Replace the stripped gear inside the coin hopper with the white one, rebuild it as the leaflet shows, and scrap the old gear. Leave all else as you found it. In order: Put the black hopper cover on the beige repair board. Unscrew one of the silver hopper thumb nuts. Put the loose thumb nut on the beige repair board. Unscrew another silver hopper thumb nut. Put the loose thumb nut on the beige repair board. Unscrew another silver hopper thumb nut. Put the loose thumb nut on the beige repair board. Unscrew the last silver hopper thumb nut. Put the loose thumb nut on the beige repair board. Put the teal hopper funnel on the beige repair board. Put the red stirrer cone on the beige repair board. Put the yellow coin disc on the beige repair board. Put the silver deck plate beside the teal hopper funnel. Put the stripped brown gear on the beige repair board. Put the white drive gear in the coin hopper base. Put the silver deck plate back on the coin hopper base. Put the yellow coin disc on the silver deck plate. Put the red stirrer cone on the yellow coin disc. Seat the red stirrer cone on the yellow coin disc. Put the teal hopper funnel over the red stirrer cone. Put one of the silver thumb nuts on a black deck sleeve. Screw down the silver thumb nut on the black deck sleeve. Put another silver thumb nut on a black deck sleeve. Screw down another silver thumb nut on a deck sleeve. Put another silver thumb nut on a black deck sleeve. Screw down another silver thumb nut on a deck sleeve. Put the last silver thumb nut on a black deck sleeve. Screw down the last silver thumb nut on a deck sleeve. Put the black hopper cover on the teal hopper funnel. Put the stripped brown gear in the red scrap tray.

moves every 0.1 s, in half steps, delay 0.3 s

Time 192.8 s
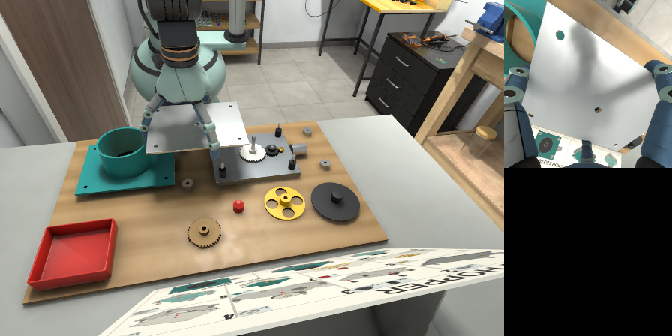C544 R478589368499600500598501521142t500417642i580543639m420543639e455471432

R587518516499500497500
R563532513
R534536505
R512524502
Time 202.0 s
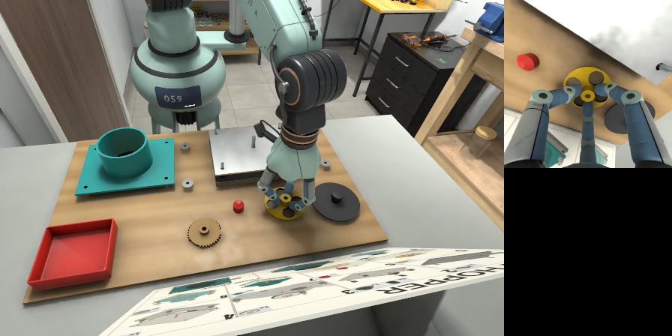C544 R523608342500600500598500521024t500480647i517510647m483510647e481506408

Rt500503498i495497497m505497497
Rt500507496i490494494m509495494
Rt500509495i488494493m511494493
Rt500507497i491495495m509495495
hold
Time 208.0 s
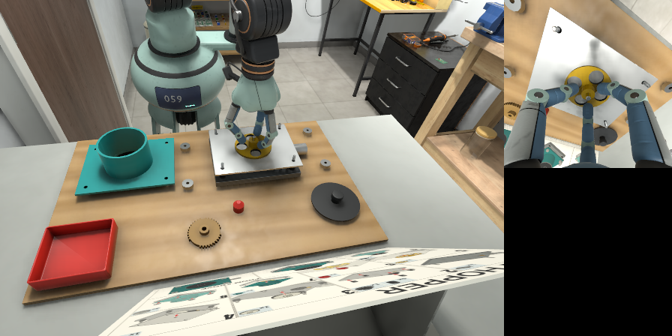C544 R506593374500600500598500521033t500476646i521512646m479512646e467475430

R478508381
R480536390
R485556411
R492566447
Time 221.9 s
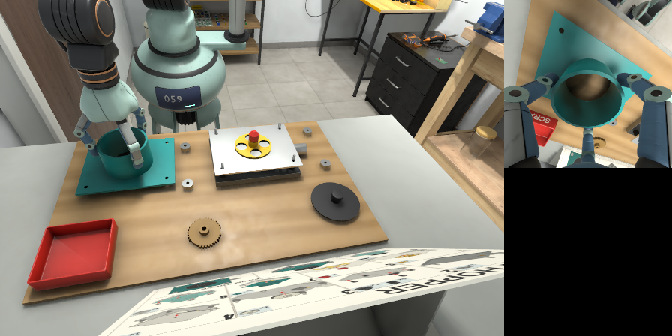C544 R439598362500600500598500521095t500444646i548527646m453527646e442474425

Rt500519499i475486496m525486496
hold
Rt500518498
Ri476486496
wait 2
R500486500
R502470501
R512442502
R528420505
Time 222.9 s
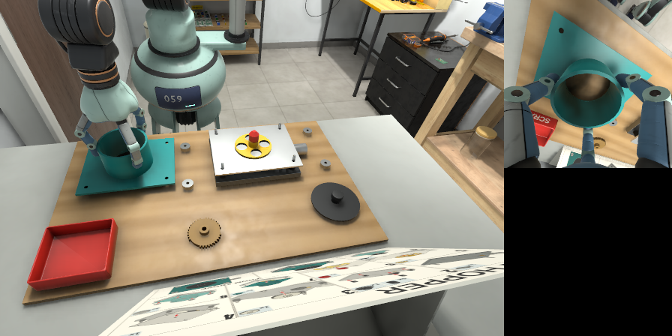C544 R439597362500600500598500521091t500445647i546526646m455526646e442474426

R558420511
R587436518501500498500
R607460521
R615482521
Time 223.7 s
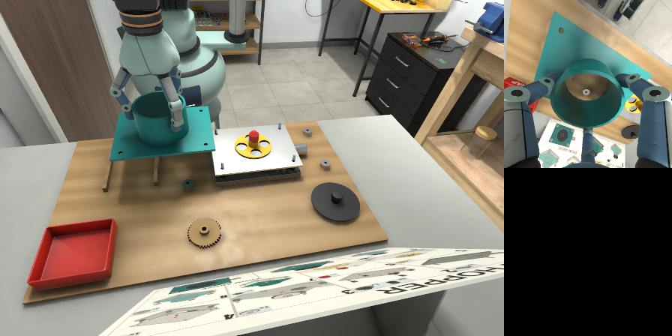C544 R464577366500600500598500521091t500445647i546526646m455526646e449466438

R613514521
R605526520
R570538513
R536544506
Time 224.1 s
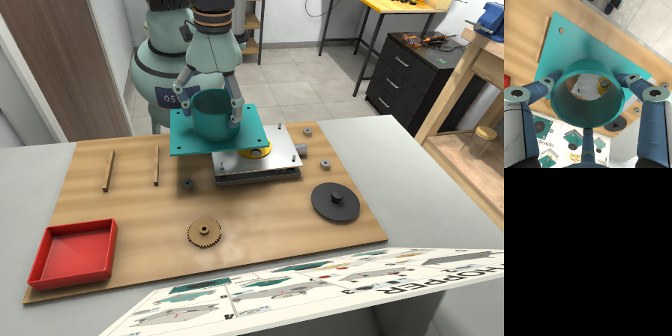C544 R493577372499600500598501520091t500445647i546526646m455526646e460469437

R510528501
R502508501
hold
hold
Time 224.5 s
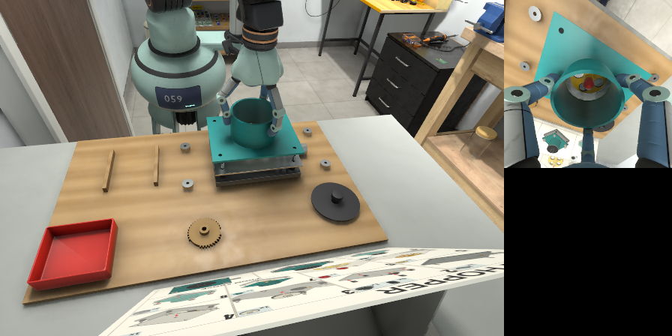C544 R506584374499600500598501520091t500445647i546526646m455526646e465472434

hold
R498500499
R498502499
R498506499
R500510500
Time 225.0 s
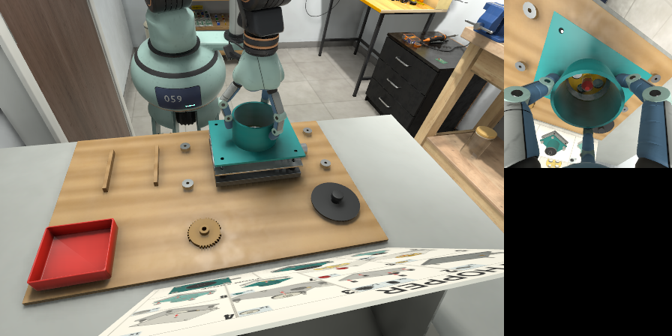C544 R506585374500600500598500520091t500445647i546526646m455526646e465473433

R500510500
R500510500
R500510500
R500512500
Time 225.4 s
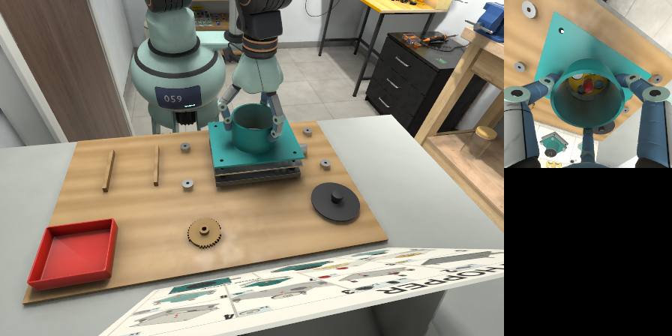C544 R506587374500600500598500520091t500445647i546526646m455526646e466473433

R500512500
R500510500500502500500
R500510500
hold
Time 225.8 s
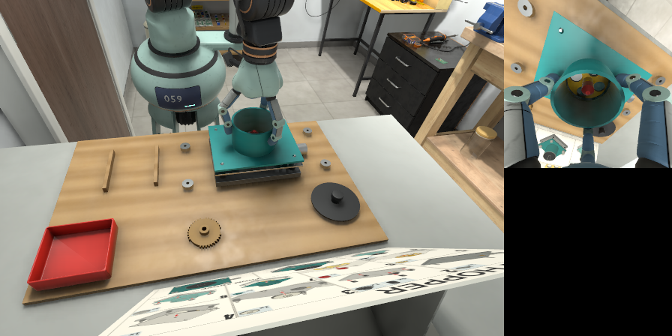C544 R506589374500600500598500520091t500445647i546526646m455526646e466474432

hold
R500490500
R500472500
R498440499
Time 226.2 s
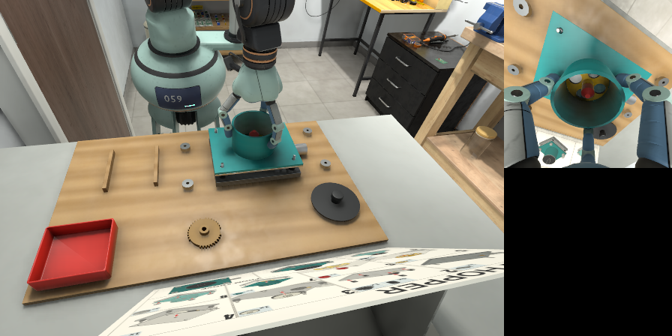C544 R506591374500600500598500519091t500445646i546526646m455527646e467475431

R490420499
R448436491
R403468482
R382488476500498500500i475487496m523485496
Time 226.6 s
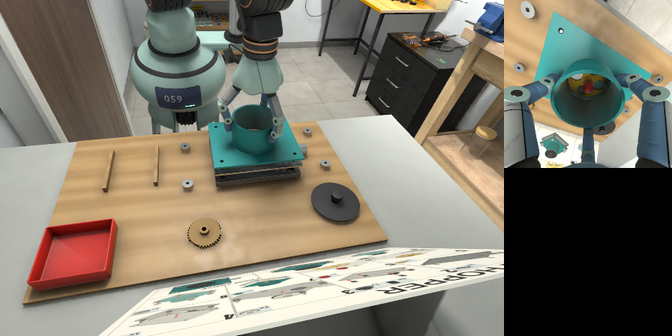C544 R506582374500600500598500519091t500445646i546526646m455527646e464471435

R377496476
R379500479
R377502478
R379506477
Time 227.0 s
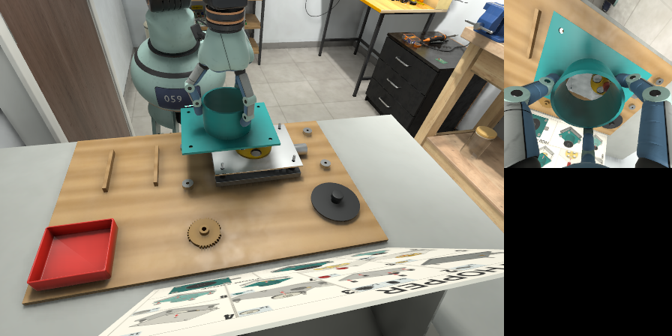C544 R489576371501600500598499520091t500445646i546526646m455527647e456468438

R382512476
R391534479
R405560481
R433580486
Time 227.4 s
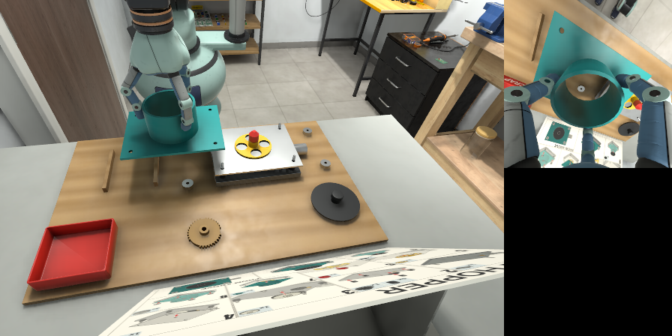C544 R459577365501600500598499520091t500445646i546527647m454526647e446467437

R463586492499498502500i477486496m525486496
R488566498
R498540499499500502500t500513499i482489497m519489497
R500518500t500505500i494496500m506496500
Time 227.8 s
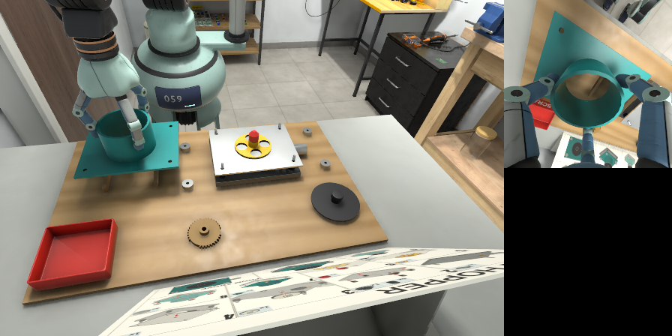C544 R441590362501600500598499520091t500445646i545527647m454526647e442472427

Rt500499500i501501500m499500500
Rt500497500i502502500m497501500
Rt500495500i504503500m496502500
Rt500491500i509505500m491505500
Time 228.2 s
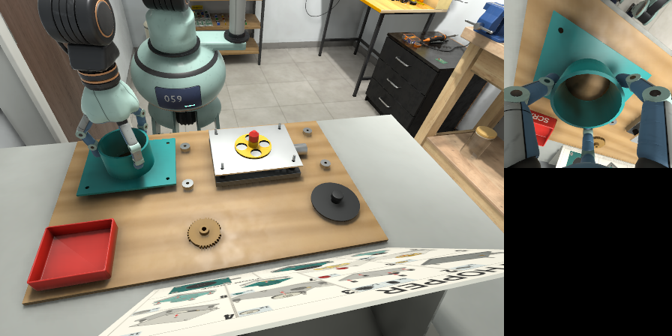C544 R440598362500600500598500521093t500444646i547527646m454527647e442474425

Rt500494500i507504500m493505500
Rm496503500
hold
hold
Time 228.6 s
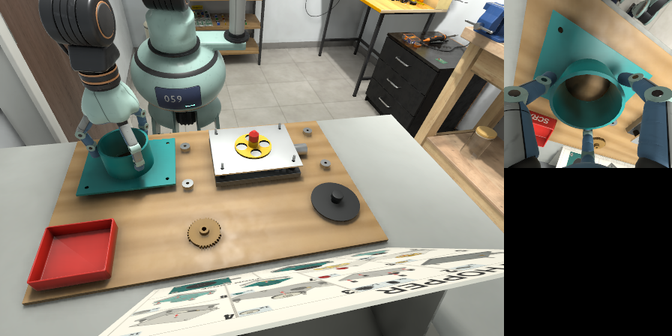C544 R440598362500600500598500521104t500438646i551530647m449529647e442474424

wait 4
R500474500
R502448501t500509500i496497500m504498500
R506432502
R513432504t500506500i496497500m504498500
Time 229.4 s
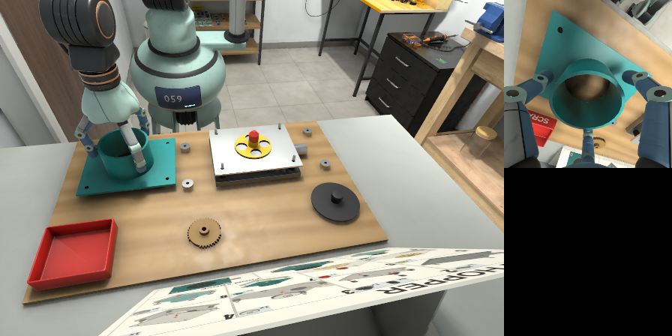C544 R440596362500600500598500521112t500436646i555532647m445532647e442474426

R530438506t500501500i495497500m504497500
R547450509t500499500i495498500m504497500
R559464511t500501500i495498500m504497500
R568478512t500502500i495497500m504498500
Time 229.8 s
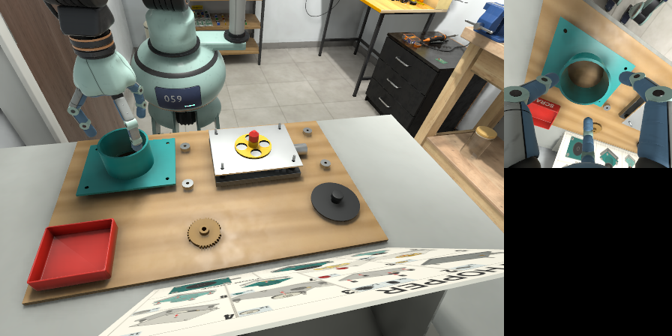C544 R443582362500600500598500521099t500444646i550529646m449529647e443468434

R571488513t500503500i496497500m504498500
R573494514t500503500i496497500m504498500
R573498514t500503500i496497500m504498500
R573498514t500504500i495498500m504498500
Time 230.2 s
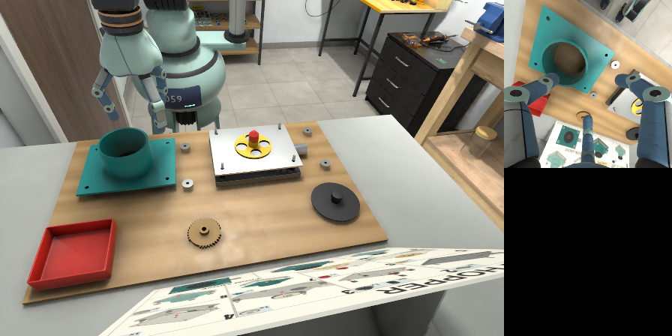C544 R458576365500600500598500521090t500445646i545526646m454526647e447466438

R573500514t500505500i495498500m504498500
R573500514t500505500i496498500m504497500
R575500514t500505500i496497500m504497500
R573500514t500505500i496497500m504497500
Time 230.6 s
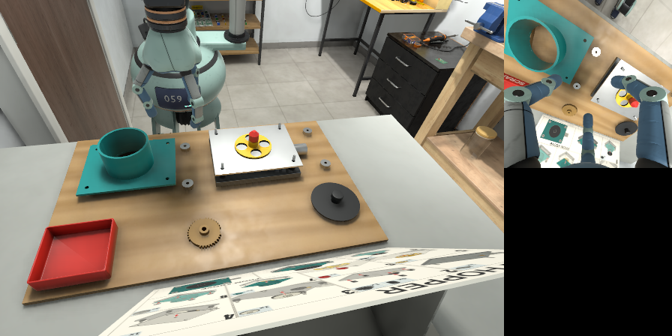C544 R472575368500600500598500521081t500449646i540523646m458524647e450466439

R571500513t500505500i496497500m505498500
R573502514t500505500i496498500m505498500
R571506513t500505500i496498500m505498500
R570514513t500505500i496498500m504497500
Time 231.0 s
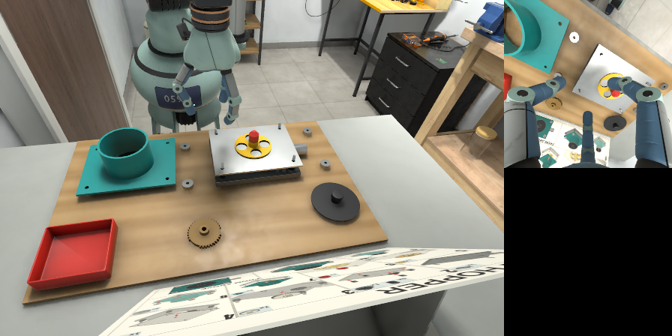C544 R488576371499600500598501521070t500455646i536520647m463521647e455467438

R553526511t500505500i496498500m504497500
R534536507t500505500i496498500m505497500
R516526503t500505500i496498500m505497500
Rt500505500i496498500m505497500
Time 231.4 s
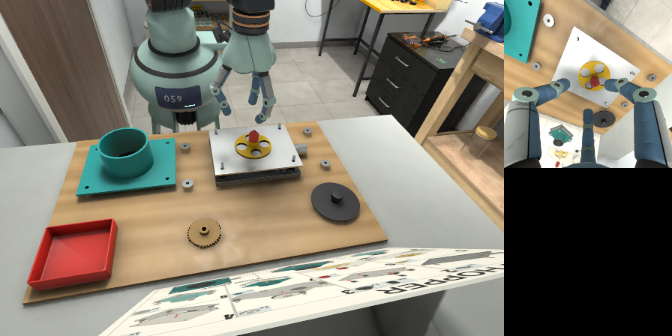C544 R504579374499600500598501521057t500463646i530518647m469518647e463470436

Rt500505500i496498500m505497500
Rt500505500i496497500m505497500
Rt500504500i496497500m505497500
Rt500504500i496497500m505497500
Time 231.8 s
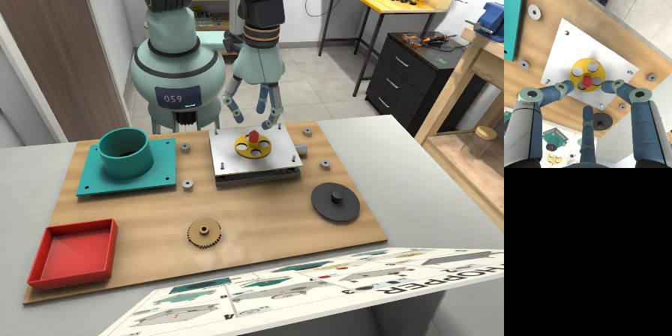C544 R506582374500600500598500521046t500468646i526515647m474515647e465472435

Rt500504500i496498500m505497500
Rt500504500i496498500m505497500
Rt500504500i496498500m505497500
Rt500504500i496498500m505497500
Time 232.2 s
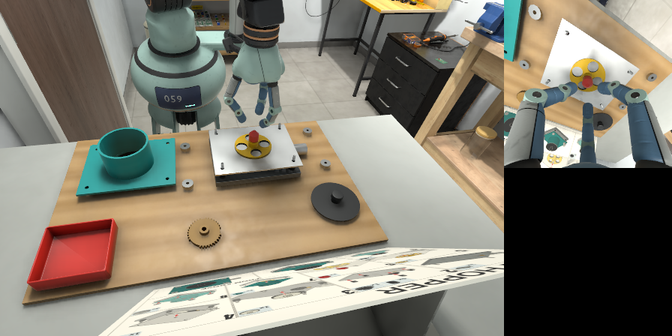C544 R506582374500600500598500521032t500474646i521512647m480511647e465471435

Rt500504500i496498500m505497500
Rt500504500i496498500m505497500
Rt500504500i496497500m505497500
Rt500505500i496497500m505497499
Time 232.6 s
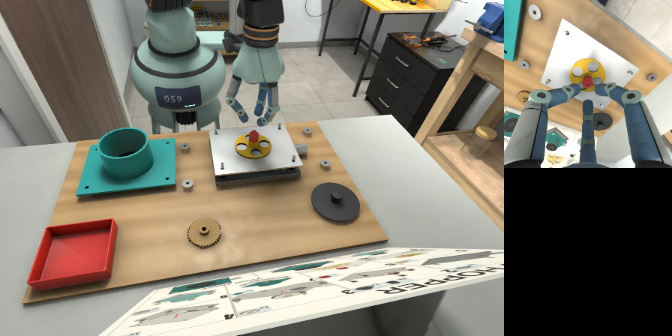C544 R506582374500600500598500521023t500479646i517510647m485508647e465471435

Rt500505500i495497500m505497499
Rt500505500i495498500m505497500
Rt500505500i495498500m504498500
Rt500505500i495497500m503498500
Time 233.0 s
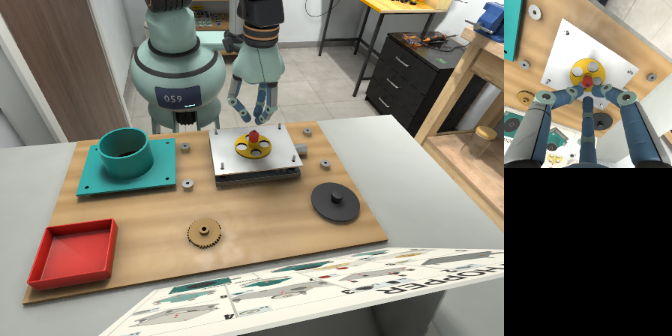C544 R506582374500600500598500521009t500485646i512506647m492504647e465471435

Rt500505500i495497499
R500504500t500505500i495497499
R501508498i497499499
R501510498501500498500t500504497i493496496m507496496
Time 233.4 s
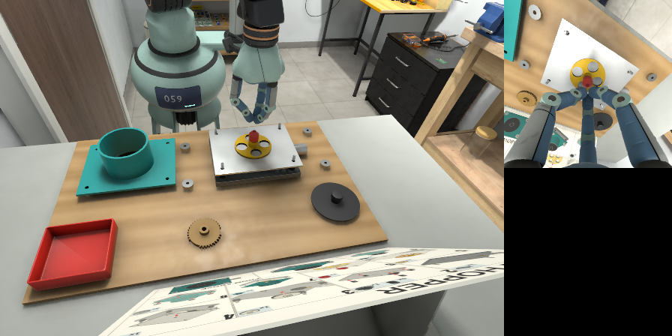C544 R506582374500600500598500521001t500491647i508504648m494503648e465471435

R498510499t500505497i492496496
R498512499
R500512500
R502512501
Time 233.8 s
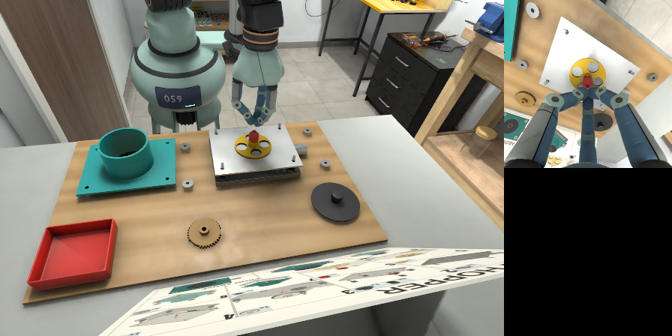C544 R506584374501600500598499521000t500492647i507504647m494503648e465472434

R500512500
R500510500
R500510500i494496496
R500510500
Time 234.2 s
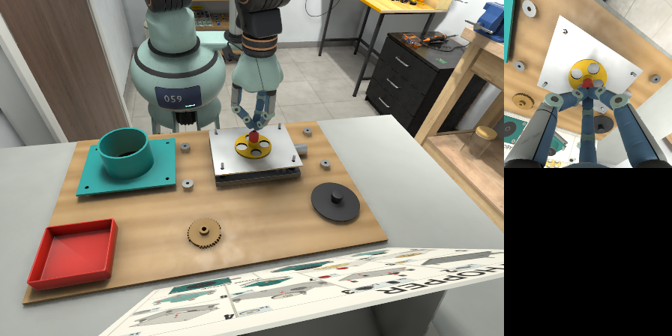C544 R506587374501600500598499521000t500492647i506504648m494503648e465473433

R500510500t500504498m506496496
R500508500
R500508500m507496497
R500512500m507496497
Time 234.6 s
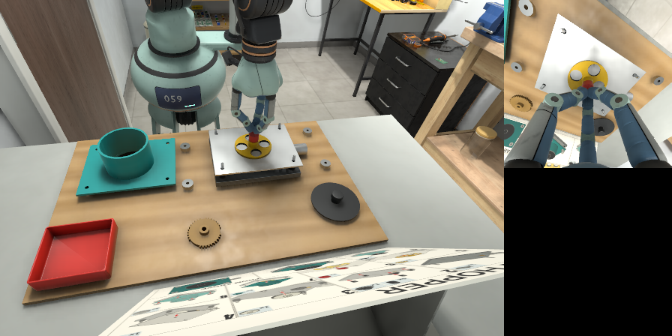C544 R506589374501600500598499521000t500492647i507503647m494503647e466474432

R500516500t500507497i491495495m510494495
R499518502
R497520501
R497524501i490495495m511495494
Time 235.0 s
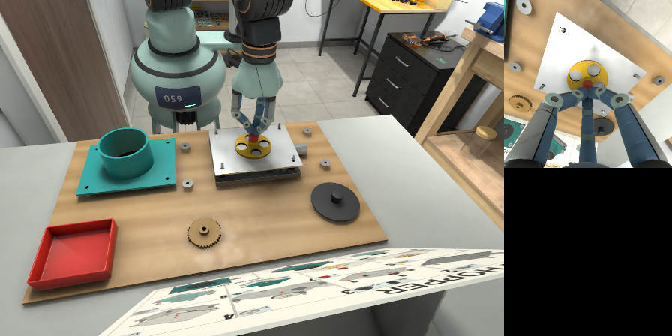C544 R506589374501600500598499521000t500492647i507503647m494503648e466474431

R497528501
R498530499
hold
R501502498500500500500
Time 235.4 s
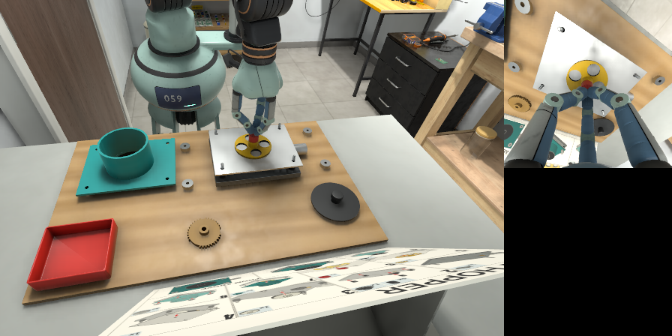C544 R506589374501600500598499521000t500492647i507503647m494502647e466474431

R499502497
hold
hold
Ri490495495
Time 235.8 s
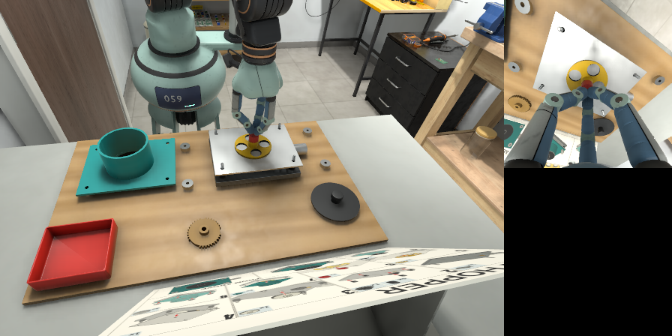C544 R506589374502600500598498521000t500492647i507503647m495503647e466474432

hold
R497504501501500503500
R497500503
R497494503
Rt500501498i496498497m504498497
Rt500491500i507505499m492504499
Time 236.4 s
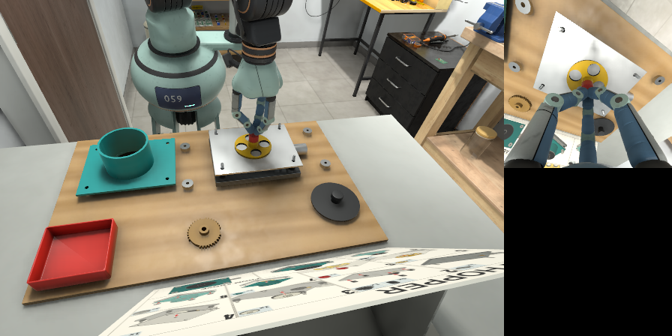C544 R506589374501600500598499521000t500492647i506503647m495503648e466474432

Rt500484500i514509499m485509499
Rt500485500i514509500m485509500
hold
Rm495503500
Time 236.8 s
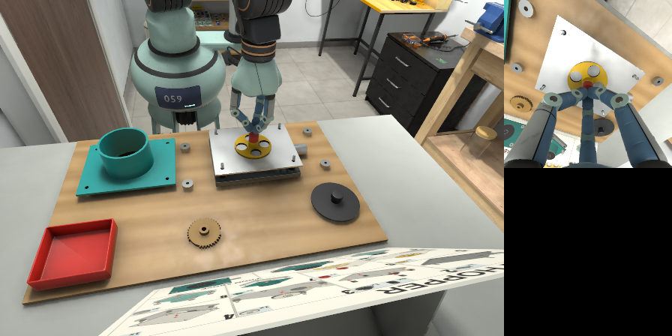C544 R506588374501600500598499521006t500487647i509505646m492504647e466473432

hold
R500502500
R500514500
R500526500
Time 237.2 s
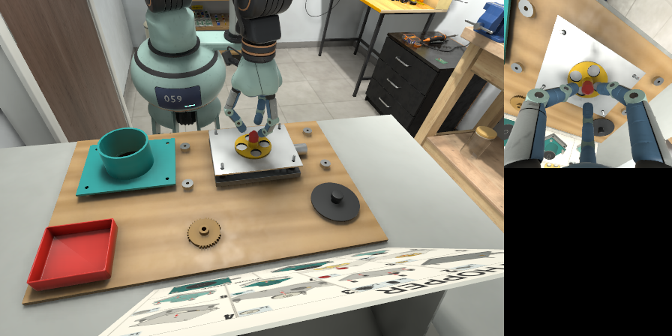C544 R506588374500600500598499521034t500475647i521512647m479512647e466473432

R500526500
R500520500
hold
hold
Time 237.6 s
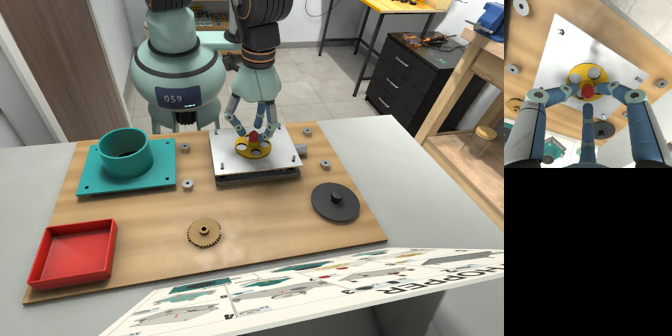C544 R506592374500600500598500521034t500475646i522513647m478512647e467474431

Rt500505500i496497500m504498500
hold
Rt500505500i495497500m504498500
Rt500505500i495498500m504497500
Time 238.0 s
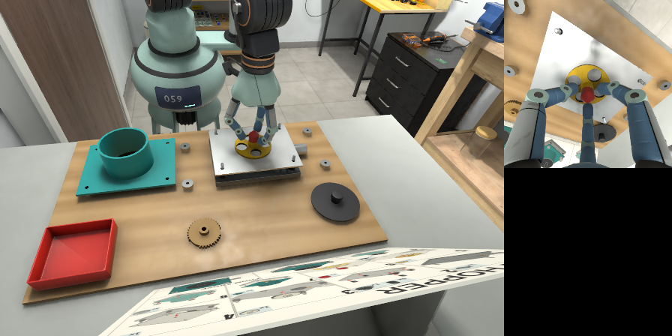C544 R506594374500600500598499521034t500475646i521512647m478512647e467475430

Rt500505500i495498500m504497500
Rt500505500i495497500m505497500
Rt500499500i495497500m500500499
Rt500503498i496497497m505497497
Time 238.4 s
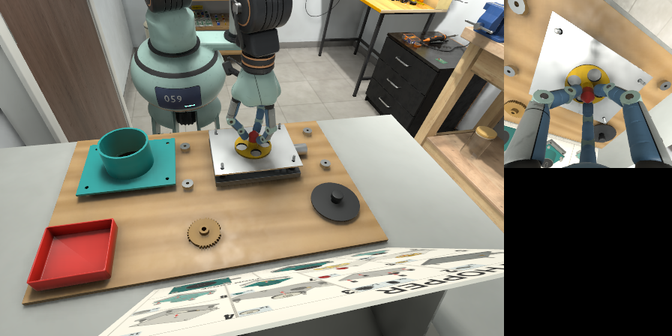C544 R506594374500600500598499521020t500482647i515509647m483509647e467475430

R500502500t500508496i491495494m510494494
Rt500509496i491495494m511494495
hold
hold
R500496500
